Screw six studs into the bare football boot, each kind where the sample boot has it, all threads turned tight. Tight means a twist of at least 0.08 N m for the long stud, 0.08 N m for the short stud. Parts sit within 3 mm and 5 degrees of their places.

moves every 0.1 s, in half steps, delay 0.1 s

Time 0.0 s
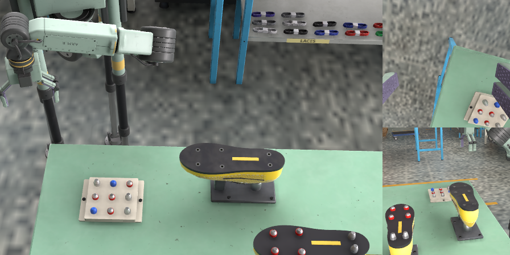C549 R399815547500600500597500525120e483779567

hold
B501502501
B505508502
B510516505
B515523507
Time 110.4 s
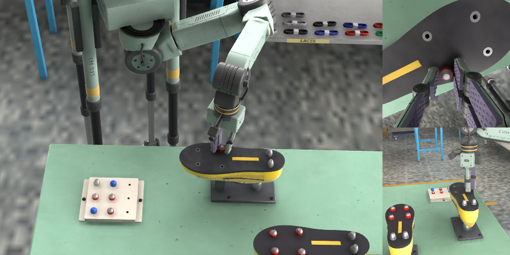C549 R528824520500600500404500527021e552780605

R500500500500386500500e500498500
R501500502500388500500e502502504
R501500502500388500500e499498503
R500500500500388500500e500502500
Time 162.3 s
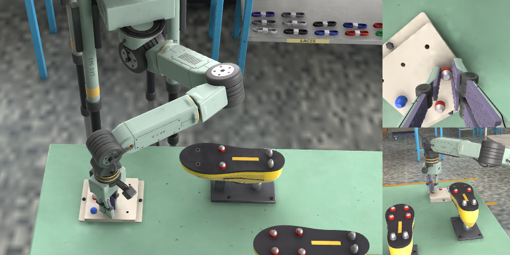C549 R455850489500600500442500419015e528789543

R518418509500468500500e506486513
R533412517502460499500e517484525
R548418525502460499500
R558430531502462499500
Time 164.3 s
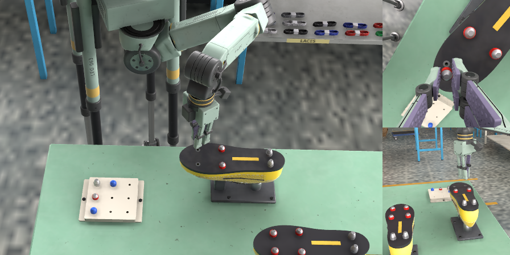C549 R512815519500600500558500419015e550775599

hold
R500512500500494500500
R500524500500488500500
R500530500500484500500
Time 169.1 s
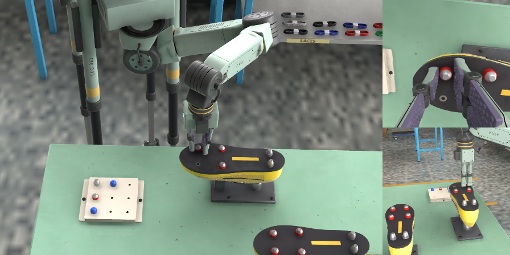C549 R512823519500600500596500527021e554785596

R500500500500388500500e485462519
R500500500500388500500e494484510
R500500500500390500500e501500502
R500500500500388500500e502504499
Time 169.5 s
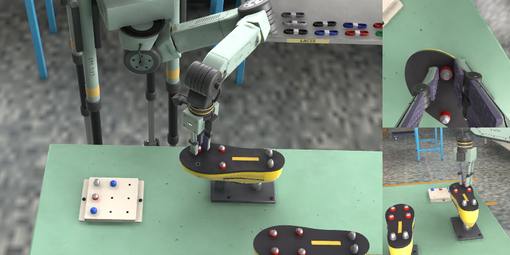C549 R512823519500600500555500583021e552780598

R500500500500388500500e497496504
R500500500500388500500e499498503
R500498500499388498500e504506498
R500500500499388498500e501500502
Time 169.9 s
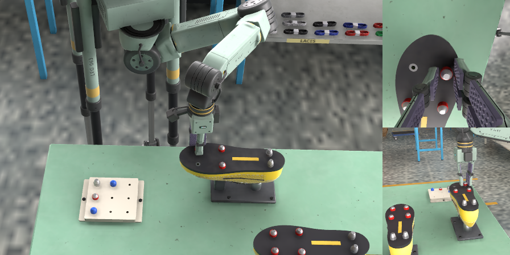C549 R512823519500600500468500595021e552780598

R502502499500388500500e501500502
R503500501500386500500e502504499
R500500500500388500500e499498503
R500500500500388500500e501500502
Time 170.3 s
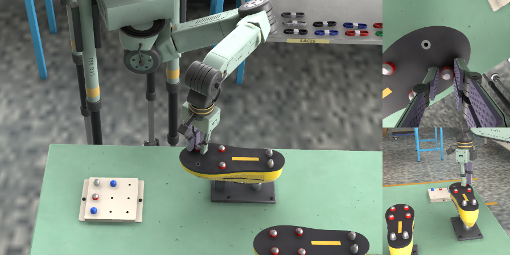C549 R512823519500600500414500551021e552780598

R500500500500388500500e499496503
R500500500500390500500e499496503
R501500502500386500500e502504499
R500498500500388500500e501500502
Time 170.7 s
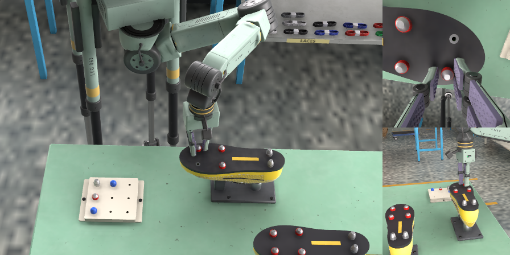C549 R512823519500600500407500462021e552780598

R500500500500390500500e498498501
R498500501500390500500e502506499
R498500501500390500500e500500500
R500500500500388500500e498496501
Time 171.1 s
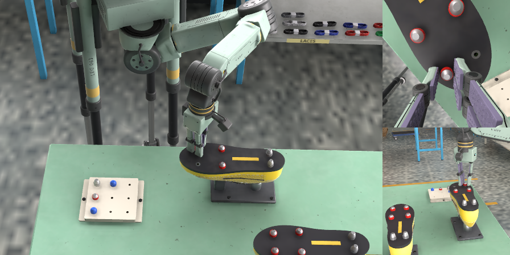C549 R512823519500600500463500407021e552780598

R500500500500388500500e502504499
R500500500500388500500e497494504
R500500500500394500500e492484506
R500500500500410500500e496490504
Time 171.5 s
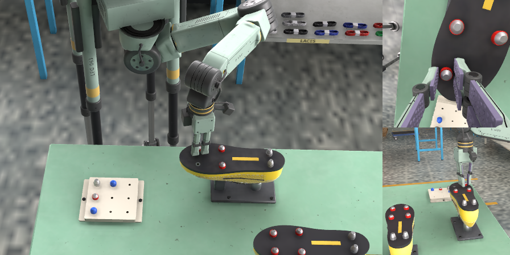C549 R512823519500600500532500405021e552779599

R500500500500438500487
R500500500500486500500
R500500500500534500500
R500500500500572500500e520542481
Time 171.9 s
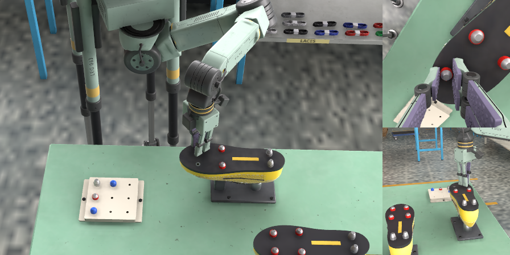C549 R512823519500600500554500416016e552778599

R500500500500594500500
R500500500500604500500
R500500500500606500500e512536483
R500500500500608500500e506520490
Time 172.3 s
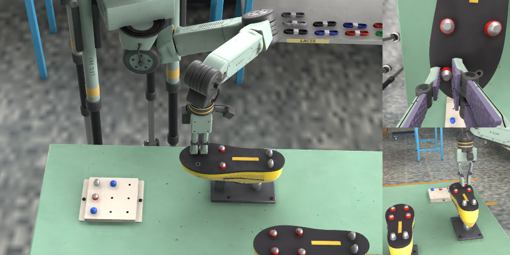C549 R512823519500600500484500401015e555788594

R500500500500608500500e500500500
R500500500500608500500e500500500
R500500500500608500500e500500500
R500500500500608500500e498496501
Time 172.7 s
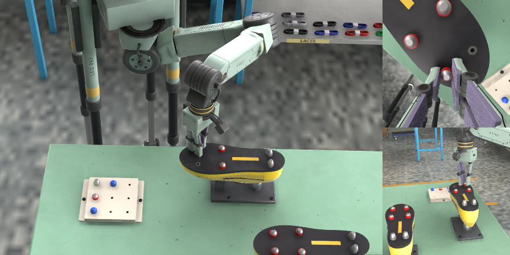C549 R512823519500600500419500441015e555789594

R500500500500608500500e500500500
R501500502500608500500e498498501
R501500502500608500500e500502500
R501500502500606500500e499500498
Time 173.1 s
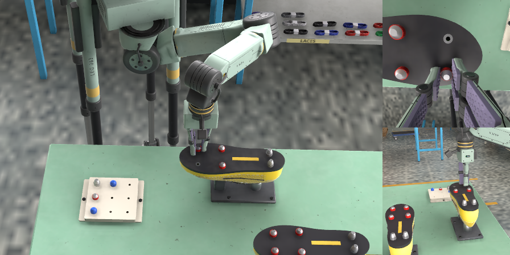C549 R512823519500600500401500516015e555788594

R501500502502608499500e498494501
R501500502500606500500e499500498
R501500502500606500500e498498501
R503500501500608500500e500500500
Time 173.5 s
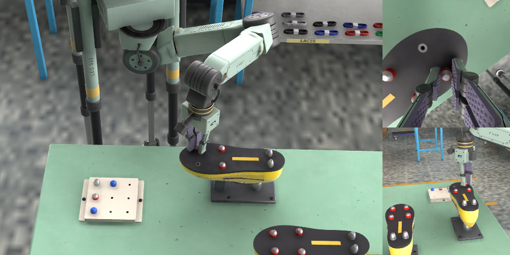C549 R512823519499600500441500581015e555788594

R503500501499606498500e500498500
R503500501499606498500e498496501
R503500501500608500500e499502498
R503500501500608500500e498496501
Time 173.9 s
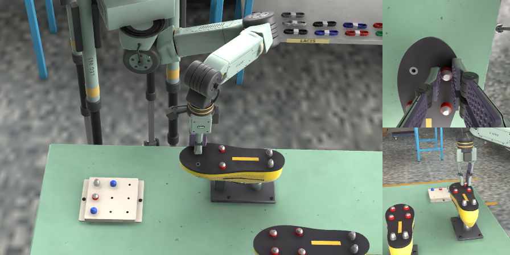C549 R512823519499600500516500599015e555788594

R502500499499608498500e500498500
R502500499499606498500e500498500
R502500499500606500500e498496501
R502500499500608500500e502504499
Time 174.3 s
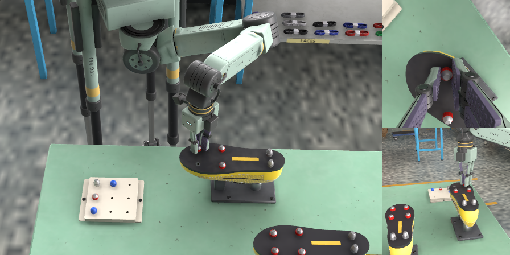C549 R512823519499600500581500559015e555788594

R502500499499608498500e502506499
R502500499499608498500e503510496
R502500499500600500500
R502500499500564500500
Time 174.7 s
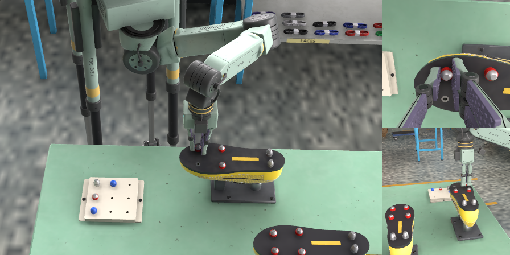C549 R512823519500600500599500487015e556791593

hold
hold
hold
R499500498500478500510e496484506
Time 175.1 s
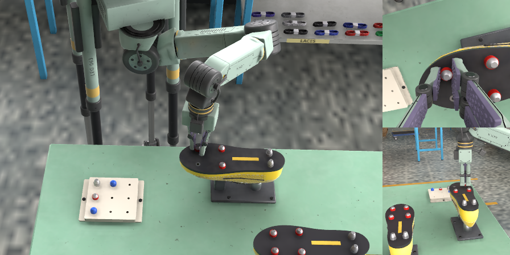C549 R512823519500600500597500476015e556793592

R499500498500452500506
R502500499499422498500
R503500501500400500500e485452528
R500498500498390501500
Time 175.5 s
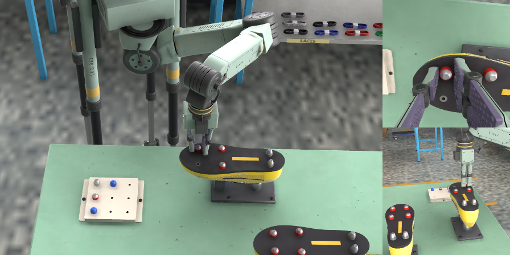C549 R512823519500600501596500526021e554785595

R500500500498388501500e486462521
R500500500500390500500e491478509
R500500500500388500500e498496501
R500500500500388500500e501506497
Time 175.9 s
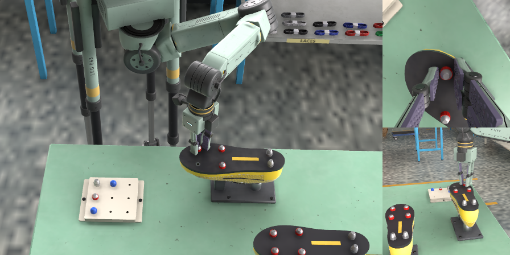C549 R512823519500600500547500588021e552779598

R500500500500388500500e498498501
R502500499500388500500e500500500
R500500500500388500500e504506498
R500500500500390500500e500500500
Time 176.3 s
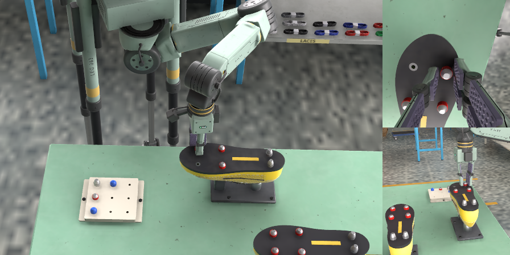C549 R512823519500600500478500598021e552780598

R500500500500388500500e500500500
R500500500500386500500e502504499
R500500500500388500500e501500502
R500500500500390500500e501502502
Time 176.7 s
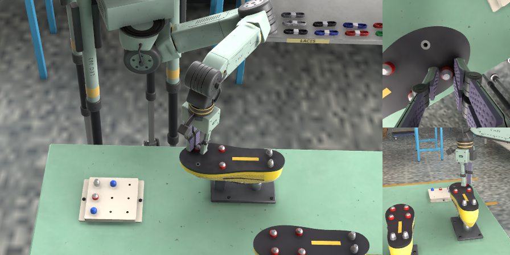C549 R512823519500600500409500541021e552780598

R501500502500390500500e497496504
R500500500500390500500e499496503
R500500500500390500500e504506498
R500500500500388500500e500500500
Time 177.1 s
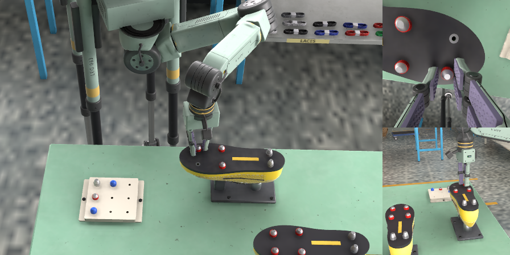C549 R512823519500600500407500463021e552780598

R500500500500388500500e498498501
R500500500500386500500e502504499
R498500501500390500500e500500500
R500500500500388500500e498496501
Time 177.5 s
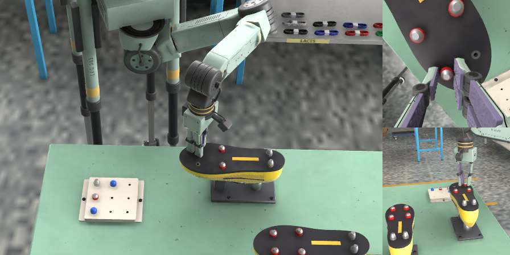C549 R512823519500600500454500411021e552780598

R500500500500390500500e498496501
R500500500500388500500e495490503
R500500500500390500500e494488505
R498500501500412500500e498496501
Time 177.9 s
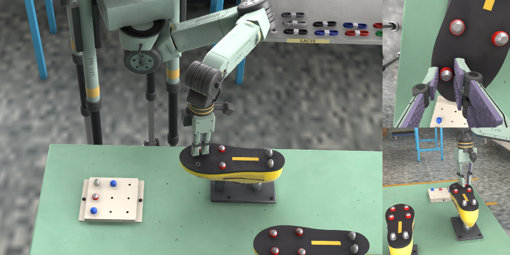C549 R512823519500600500541500409021e551778599

R500500500500438500487
R500500500500486500500
R500500500500534500500
R500500500500572500500e518542482
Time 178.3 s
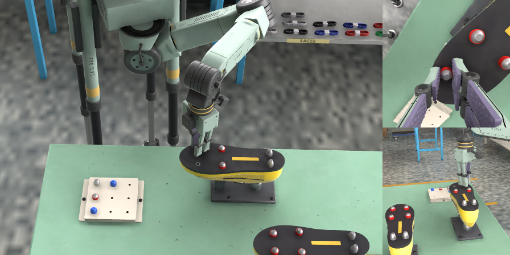C549 R512823519500600500559500419016e551777599

R500500500500596500500
R502500499500608500500
R502500499500606500500e509526487
R502500499500608500500e504512494
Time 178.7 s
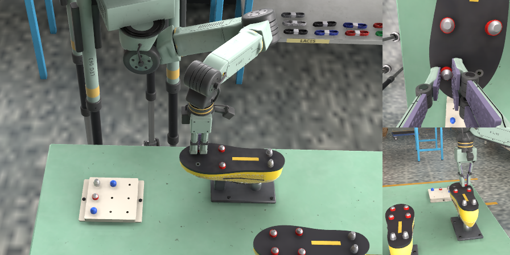C549 R512823519500600500484500401015e555788595

R502500499500606500500e500500500
R502500499500606500500e498496501
R502500499500608500500e501502497
R502500499500608500500e501504497
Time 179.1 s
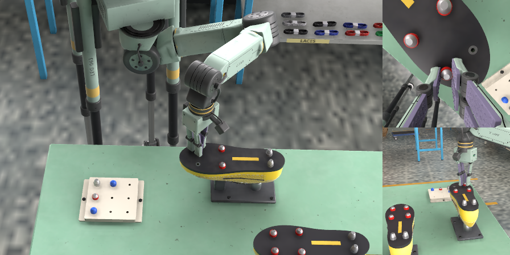C549 R512823519500600500419500442015e555788594

R500500500500606500500e502506495
R500500500500608500500e500498500
R500500500500608500500e499498498
R500500500500608500500e498498501
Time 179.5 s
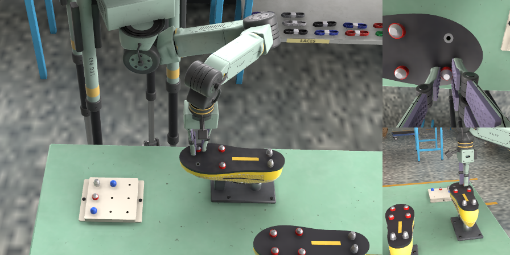C549 R512824519500600500401500515015e555789594

R500500500500608500500e498496501
R500500500500608500500e501500502
R500500500500608500500e498496501
R500500500500608500500e500500500
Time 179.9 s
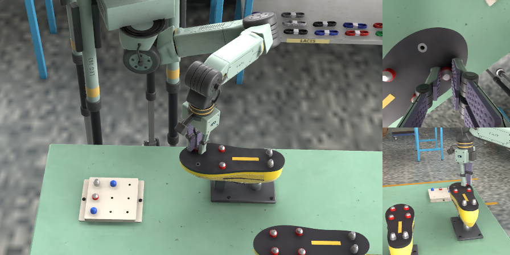C549 R512824519500600500441499581015e555788594

R500500500500606500500e500500500
R500500500500608500500e501498502
R500500500498606501500e503506501
R500500500498606501500e500498504
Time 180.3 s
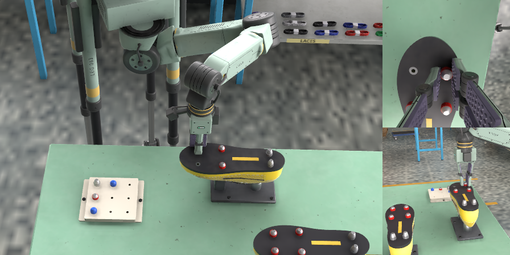C549 R512824519500600500515500599015e555788594

R500500500500608500500e501500502
R500500500500608500500e501500502
R501500502500606500500e499498503
R501500502500608500500e501502502
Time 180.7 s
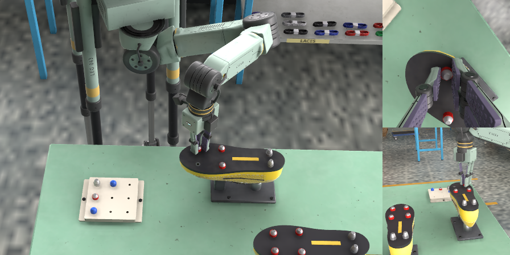C549 R512824519500600500580500560015e555788594

R501500502500610500500e499498503
R500500500500608500500e503508496
R500500500500598500500
R502500499498562501500
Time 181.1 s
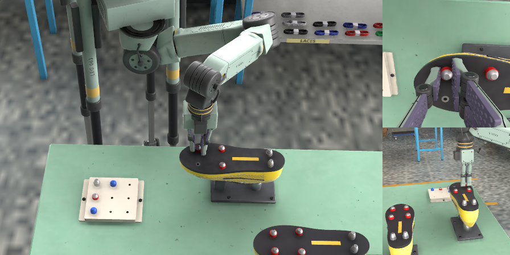C549 R512824519500600500599500487015e556791593

R502500499498526501500
R502500499500504500500
hold
R500500500500494500510
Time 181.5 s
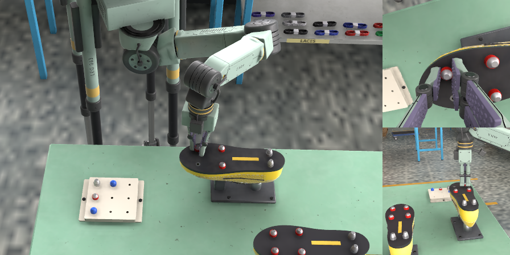C549 R512824519500600500597500475015e556793592

R500500500500476500506
R502500499500452500500
R500498500500424500500e488458521
R500500500500402500500
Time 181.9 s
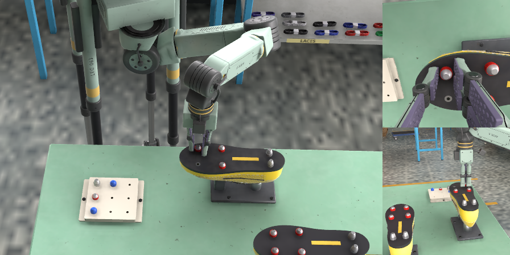C549 R512824519500600500600500499021e556790593

R500500500500392500500
R500500500500388500500e487466518
R500498500500388500500e490476512
R502500499498388501500e498494505
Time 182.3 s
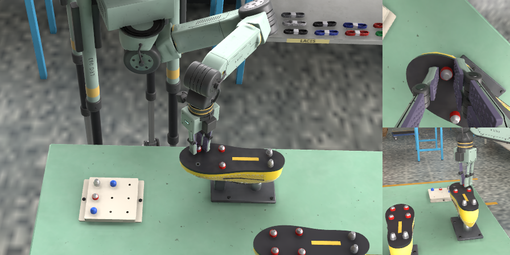C549 R512824519500600500564500577021e552780598

R502500499498388501500e503506501
R500500500500388500500e500500500
R500500500500388500500e499500498
R500500500500390500500e504506498
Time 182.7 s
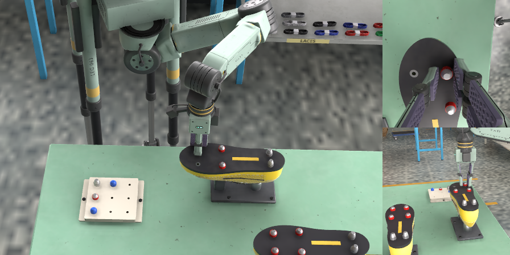C549 R512823519500600500487500599021e552780598

R500500500500390500500e500500500
R500500500500390500500e500500500
R501500502500390500500e497496504
R500500500500390500500e499498503
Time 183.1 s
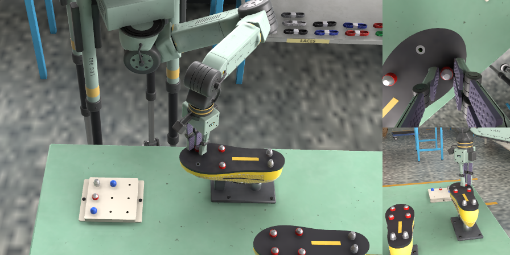C549 R512824519500600500420500559021e552780598

R500500500500388500500e504506498
R500500500500388500500e501500502
R501500502500388500500e499498503
R501500502500388500500e502506499
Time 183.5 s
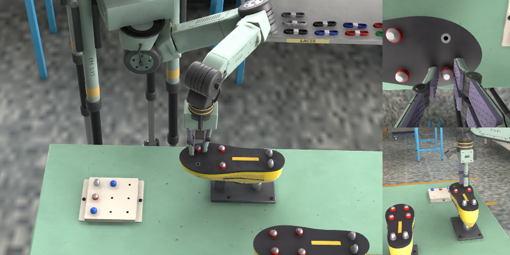C549 R512824519500600500402500482021e552780598

R500500500500390500500e500500500
R500500500500388500500e498496501
R500500500500388500500e498496501
R500500500500388500500e500500500
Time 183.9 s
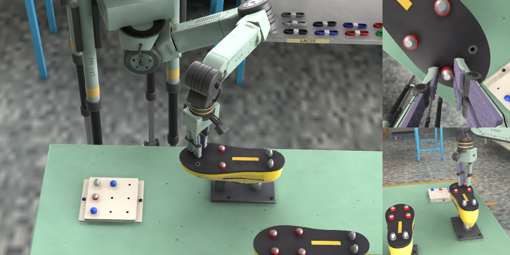C549 R512824519500600500445500417021e552780599

R500500500500388500500e501500502
R498500501500388500500e502502499
R498500501500390500500e496492502
R499500498500392500500e489476510
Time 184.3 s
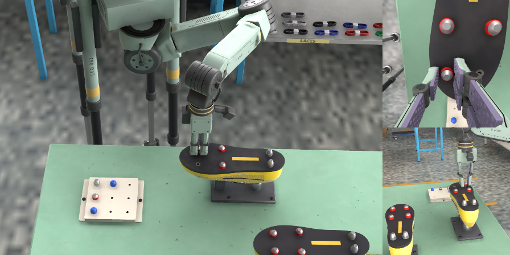C549 R512824519500600500523500403021e552779599

R500500500500410500500e494488505
R500500500500436500487e500500500
R500500500500488500500
R500500500500534500500
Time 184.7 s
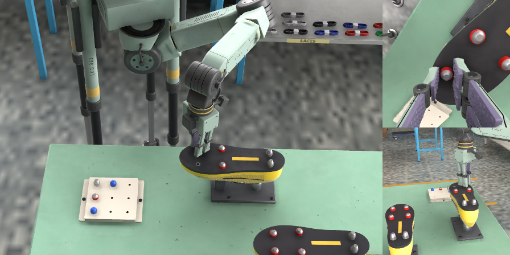C549 R512824519500600500562500421016e551778599

R500500500500572500500
R500500500500596500500e520550477
R500500500500606500500
R500500500500608500500e509528487
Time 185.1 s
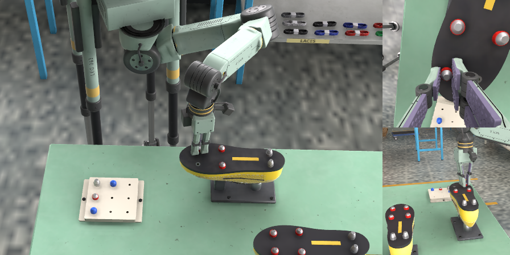C549 R512824519500600500504500400015e555787595

R500500500500608500500e504510494
R500500500500608500500e500500500
R500500500500608500500e498496501
R500500500500608500500e499502498
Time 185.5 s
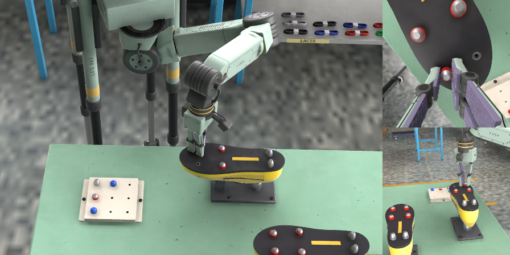C549 R512824519500600500440500420015e555788594

R500500500500610500500e500500500
R500500500500608500500e499500498
R500500500500608500500e500498500
R500500500500610500500e502508495
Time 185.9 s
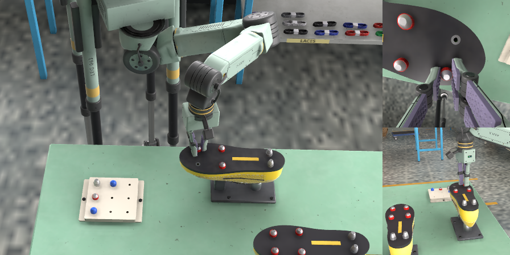C549 R512824519500600500401500485015e555788594

R500500500500610500500e501504497
R500500500500606500500e500500500
R501500502500606500500e500500500
R501500502500608500500e498496501
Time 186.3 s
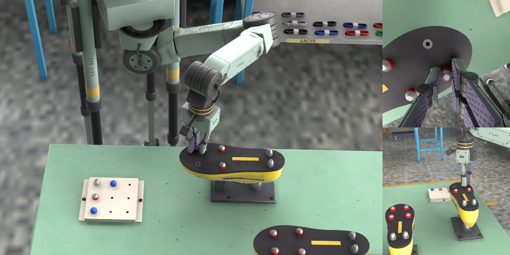C549 R512824519500600500427500568015e555789594

R501500502500608500500e499500498
R500500500500606500500e500498500
R500500500499608498500e498496501
R502500499499608498500e500500500
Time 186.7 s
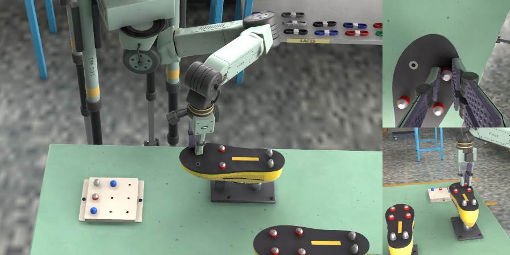C549 R512824519500600500496500600015e555788594

R503500501500608500500e499498503
R503500501500608500500e500500500
R502500499500606500500e500498500
R502500499500606500500e498496501
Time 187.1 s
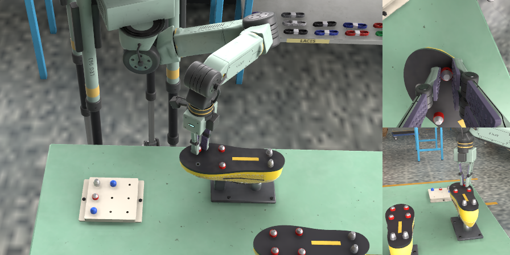C549 R512824519500600500567500574015e555788594

R502500499499608498500e500502500
R502500499500608500500e499496503
R502500499500610500500e503508496
R502500499498602501500
